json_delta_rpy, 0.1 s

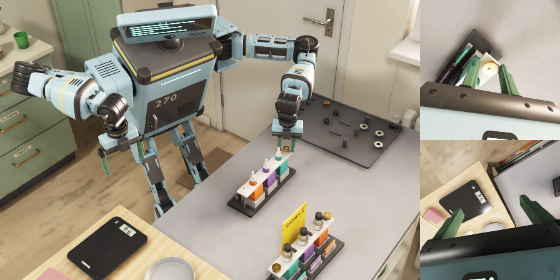R 403 -362 324, 0 0 -100, 0 100 0, 110. L 473 249 117, 0 -1 -100, 68 73 -1, 36. Base. Camera 1574 -738 1362, -67 40 -63, 55 83 -6

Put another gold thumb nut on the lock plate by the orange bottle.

{"left": {"position": {"x": -0.6, "y": 1.3, "z": 6.0}}}
